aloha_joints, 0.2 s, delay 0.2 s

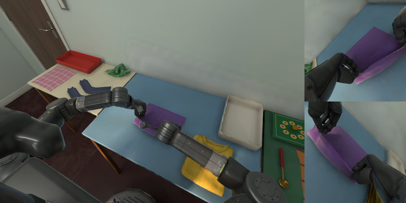R joints 79 37 -84 118 46 -83 75, 454 -81 52, -8 0 -100, 99 12 -8, 0, tips 15 38 126, 22 53 126, 4 53 127, -13 47 122, -27 49 109. L joints 69 35 -65 108 52 -87 53, 493 101 68, -17 0 -99, -97 20 17, 0, tips 16 -46 122, 21 -54 125, 4 -57 125, -13 -52 122, -27 -53 110. Torso joints 243. Base. Camera 117 -206 725, 58 34 -74, 45 -89 -5
[1.213, 0.618, -1.141, 1.884, 0.904, -1.510, 0.927, 0.00, 0.016, -0.046, 0.122, 0.021, -0.054, 0.125, 0.004, -0.057, 0.125, -0.013, -0.052, 0.122, -0.027, -0.053, 0.110, 1.373, 0.641, -1.465, 2.065, 0.800, -1.455, 1.305, 0.00, 0.015, 0.038, 0.126, 0.022, 0.053, 0.126, 0.004, 0.053, 0.127, -0.013, 0.047, 0.122, -0.027, 0.049, 0.109, 0.243, 0.000, 0.000, 0.000]

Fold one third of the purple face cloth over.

[1.218, 0.604, -1.137, 1.837, 0.929, -1.507, 0.898, 0.00, 0.018, -0.058, 0.116, 0.020, -0.046, 0.120, 0.004, -0.051, 0.123, -0.013, -0.052, 0.122, -0.027, -0.053, 0.110, 1.398, 0.631, -1.430, 1.904, 0.963, -1.366, 1.093, 0.00, 0.018, 0.065, 0.114, 0.020, 0.037, 0.119, 0.005, 0.044, 0.122, -0.013, 0.047, 0.122, -0.027, 0.049, 0.109, 0.243, 0.000, 0.000, 0.000]
